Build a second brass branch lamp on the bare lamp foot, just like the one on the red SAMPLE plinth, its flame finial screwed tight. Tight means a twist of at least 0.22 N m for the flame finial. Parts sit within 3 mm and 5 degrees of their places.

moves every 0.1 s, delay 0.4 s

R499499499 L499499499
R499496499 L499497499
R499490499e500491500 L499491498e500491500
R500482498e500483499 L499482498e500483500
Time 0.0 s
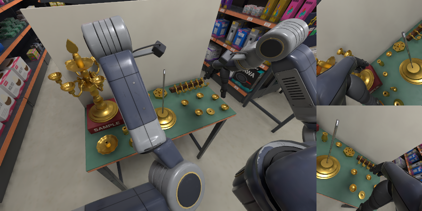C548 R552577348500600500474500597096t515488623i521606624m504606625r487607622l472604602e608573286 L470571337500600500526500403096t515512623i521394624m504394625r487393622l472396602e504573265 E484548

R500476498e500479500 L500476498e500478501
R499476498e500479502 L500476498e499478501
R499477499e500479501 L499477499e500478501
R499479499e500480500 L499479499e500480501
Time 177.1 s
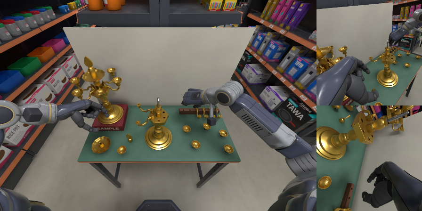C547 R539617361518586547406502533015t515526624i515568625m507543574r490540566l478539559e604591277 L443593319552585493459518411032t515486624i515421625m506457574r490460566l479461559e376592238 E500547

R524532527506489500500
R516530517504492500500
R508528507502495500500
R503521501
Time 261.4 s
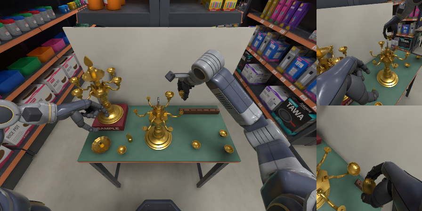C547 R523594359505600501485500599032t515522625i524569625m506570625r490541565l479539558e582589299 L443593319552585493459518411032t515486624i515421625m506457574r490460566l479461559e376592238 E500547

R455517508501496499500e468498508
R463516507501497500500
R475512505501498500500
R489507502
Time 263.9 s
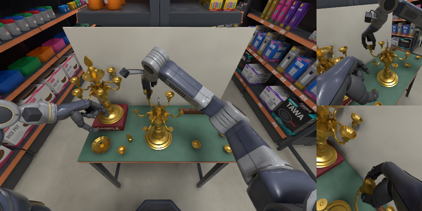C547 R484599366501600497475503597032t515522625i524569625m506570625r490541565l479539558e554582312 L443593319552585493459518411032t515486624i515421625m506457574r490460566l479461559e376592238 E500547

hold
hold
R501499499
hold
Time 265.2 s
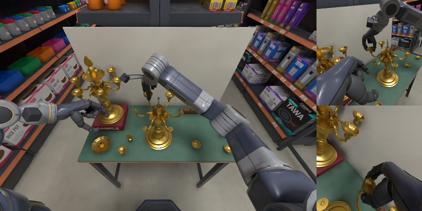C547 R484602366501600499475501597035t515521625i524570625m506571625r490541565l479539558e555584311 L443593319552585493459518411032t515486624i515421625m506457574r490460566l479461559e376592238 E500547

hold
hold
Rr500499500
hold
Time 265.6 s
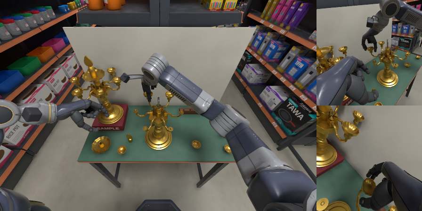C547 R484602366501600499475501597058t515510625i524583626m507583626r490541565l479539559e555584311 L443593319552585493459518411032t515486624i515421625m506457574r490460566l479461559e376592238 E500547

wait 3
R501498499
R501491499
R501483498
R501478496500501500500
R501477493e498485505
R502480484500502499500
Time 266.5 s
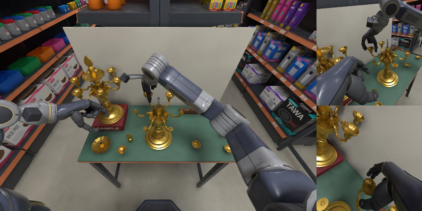C547 R484602366501600499475501597063t515508625i524585625m507585625r490540566l479539559e555584311 L443593319552585493459518411032t515486624i515421625m506457574r490460566l479461559e376592238 E500547

R504483474501503499500
R508488464501504500500
R513493459500504499500
R519498464500504499500
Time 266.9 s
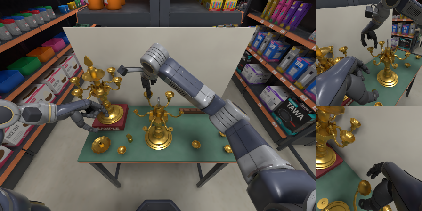C547 R483594365501600499476501597063t515508625i524585625m507585625r490540566l479539559e554579312 L443593319552585493459518411032t515486624i515421625m506457574r490460566l479461559e376592238 E500547

R525502473500503500500e523502496
R536506483499502500500e542494494
R546509490499501500500e557490488
R555513495499501501500e562498478
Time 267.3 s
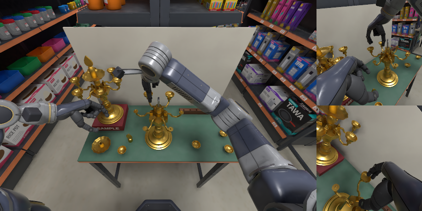C547 R486588351502600500481500598063t515508625i524585625m506585625r490540566l479539559e555579312 L443593319552585493459518411032t515486624i515421625m506457574r490460566l479461559e376592238 E500547

R559516497e557513469
R558521498499500501500e549524461
R554525498499499501500e542528455
R546531497499498501500e533530453
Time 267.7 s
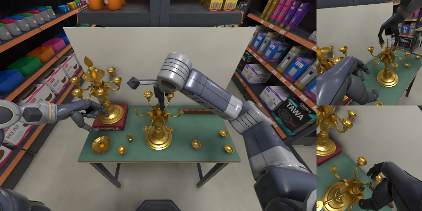C547 R501591342502600501485500599063t515508625i524585625m506585625r490540566l479539559e572579309 L443593319552585493459518411032t515486624i515421625m506457574r490460566l479461559e376592238 E500547

R538537495498498501500e523531453
R531545491498497501500e515532451
R526551487498496500500e509533447
R522554481499496499500e503533442
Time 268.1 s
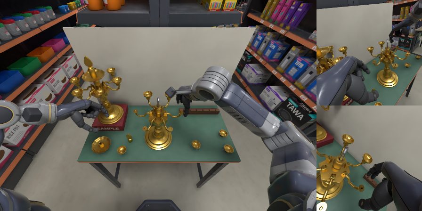C547 R525600341500600500485500599063t515508625i524585625m506585625r490540566l479539559e594587292 L443593319552585493459518411032t515486624i515421625m506457574r490460566l479461559e376592238 E500547

R520553477501497499500e498529438
R516551477503498499500e494524439
R513548481503498499500e492517447
R507540488e492511464
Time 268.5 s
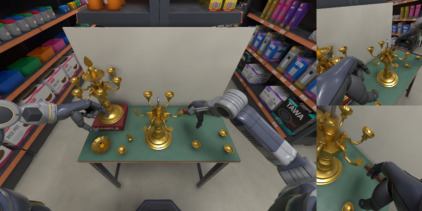C547 R540620338499600496480503598063t515508625i524585625m506585625r490540566l479539559e601601269 L443593319552585493459518411032t515486624i515421625m506457574r490460566l479461559e376592238 E500547

R503530494e494506481
R501517498500500500500e497503492
Re500501498
hold
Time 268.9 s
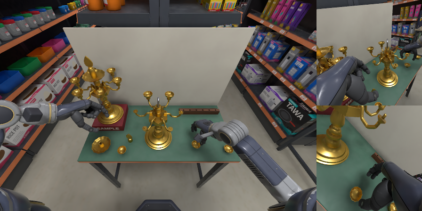C547 R547643329500600500476500597063t515508625i524585625m506585625r490540566l479539559e599612243 L443593319552585493459518411032t515486624i515421625m506457574r490460566l479461559e376592238 E500547

hold
R500509498t500502500i500496500m500496500
R499519498500501500500t500510500i500488500m500488500
R499520499i500488500m500488500
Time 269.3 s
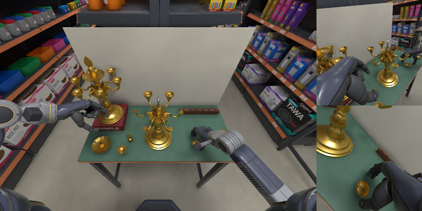C547 R547651328500600500475500597063t515508625i524585625m506585625r490540566l479539559e597614238 L443593319552585493459518411032t515486624i515421625m506457574r490460566l479461559e376592238 E500547

R499516499t500510500i500489500m500489500
R500509499t500509500
Rt500502499i500498499m500498499
Rt500507498i499495499m500495498r500501498l500500498
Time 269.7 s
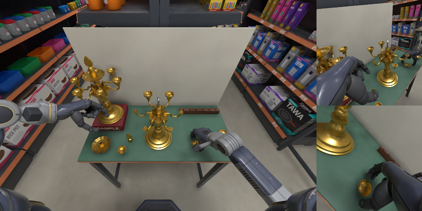C547 R547655327500600500476500597056t515510625i524581626m506581626r490540566l479539559e596615237 L443593319552585493459518411032t515486624i515421625m506457574r490460566l479461559e376592238 E500547

Rt501509498i499493499m500493498r500500497l501500497
Rt501510498
Rm500494499r500500497l501501498
Rt500508499r500500497l501500498
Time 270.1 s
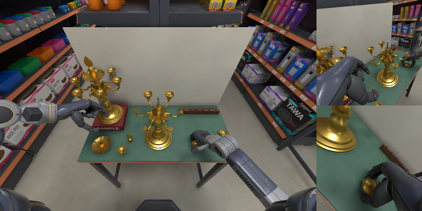C547 R547660327500600500476500597034t515521625i524570625m506571625r490540566l479539559e595615236 L443593319552585493459518411032t515486624i515421625m506457574r490460566l479461559e376592238 E500547

Rt500506499m500495499l500500498
Rt500504499i500498499m499496499r500500497l500500498
Rt500503500i500499500m499497500l500501498
Rt500502500m500498500r499501499l500501499
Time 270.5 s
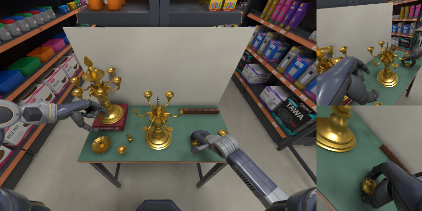C547 R547660327500600500476500597029t516523624i523567625m507568625r490540563l479540556e595615236 L443593319552585493459518411032t515486624i515421625m506457574r490460566l479461559e376592238 E500547

Rt499501500i500500501l500500501
Rm500499499r500501502
Rt499500500r500500503l500499502
R501498499r500500503l501499502
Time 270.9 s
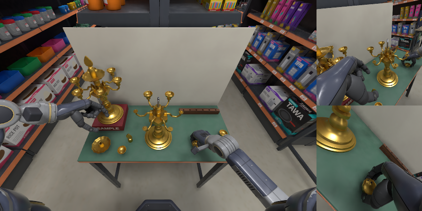C547 R547660327500600500476500597030t515523624i523567625m506568625r491540559l479540554e595615236 L443593319552585493459518411032t515486624i515421625m506457574r490460566l479461559e376592238 E500547

R501489499i500500499m500499500l501499502
R500477499r500500502l500500502
R498464502500498500500r500500502l500500502
R496455507500496499500t501500500
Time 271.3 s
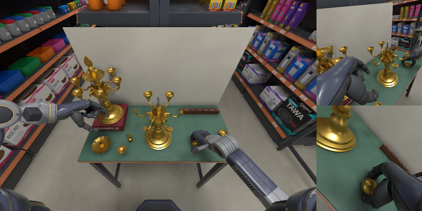C547 R547660327500600500476500597031t515522624i523567626m506568625r490541561l478540555e595615236 L443593319552585493459518411032t515486624i515421625m506457574r490460566l479461559e376592238 E500547

R492447511499495499500e513485542
R489441513499494499500e515476553
R487438512499493498500t500502500e513470557
R484437508500494499500e509465555
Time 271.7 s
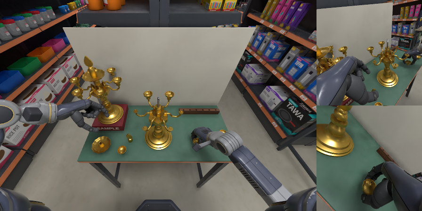C547 R547650328500600500475500597032t515521624i523567625m506568625r490540563l478539557e597614239 L443593319552585493459518411032t515486624i515421625m506457574r490460566l479461559e376592238 E500547

R480438503500495499500i500499500m500498499e504462553
R476440499499496499500e497460553
R468445497499497500500e488460553
R460451496500497500500m500499500e477459553
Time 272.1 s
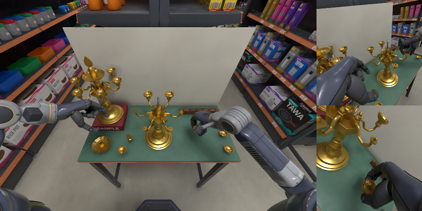C547 R542625333503600498467502594032t515521624i523567625m506568625r490541564l479539558e603605260 L443593319552585493459518411032t515486624i515421625m506457574r490460566l479461559e376592238 E500547

R453456496500497499500t499501500e468459552
R450460497e462459547
R447466499500498500500e463453538
R447472501500497500500e461454530
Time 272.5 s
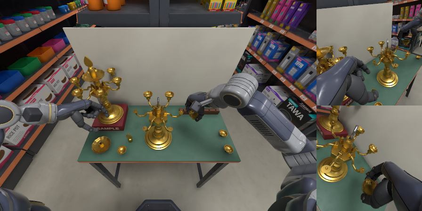C547 R531599334504600498461503592031t515521625i523567625m506568625r490541564l479539558e601587284 L443593319552585493459518411032t515486624i515421625m506457574r490460566l479461559e376592238 E500547

R453483504t500501500r500500501e462469522
R458495506500498500500
R462510510500498500500l500500501
R464522514500498500500
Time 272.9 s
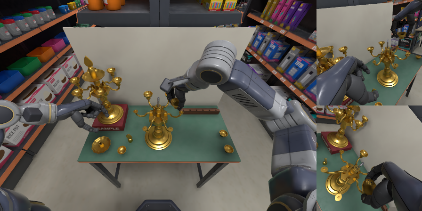C547 R509582333505600498457504590032t515521625i523567625m506568625r490541564l479539558e587568304 L443593319552585493459518411032t515486624i515421625m506457574r490460566l479461559e376592238 E500547

R465533517500498500500
R467538517500498500500
R474533514i500500501
R483524510501499501500
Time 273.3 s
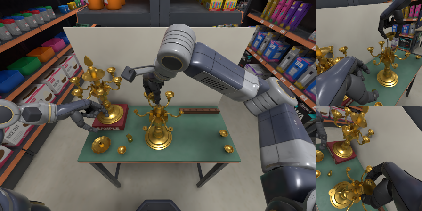C547 R490579337506600497455505589032t515521625i523567625m506568625r490541565l479539558e571559312 L443592319552585493459518411032t515486624i515421625m506457574r490460566l479461559e376592238 E500547

R493513505
hold
hold
hold
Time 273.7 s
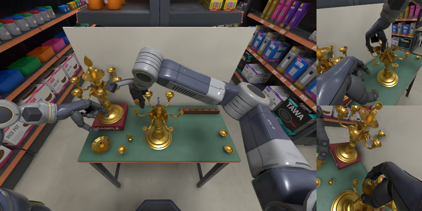C547 R475593344507600497452506588032t515521625i523567625m506568625r490541565l478539559e559565315 L443593319552585493459518411032t515486624i515421625m506457574r490460566l479461559e376592238 E500547

R496501498500500502500
R492503497499500503500t501501500
R493503497499500503500
R496503498500500503500
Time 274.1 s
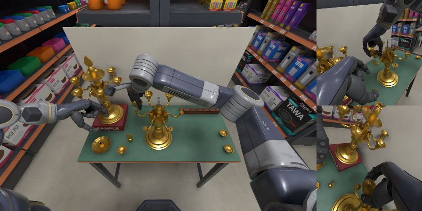C547 R473597346506600497452505587032t515521625i523567626m506568625r490541565l478539559e558567315 L443592319552585493459518411032t515486624i515421625m506457574r490460566l479461559e376592238 E500547

R499504498
R501506498
R501507498
R501507499t499501500
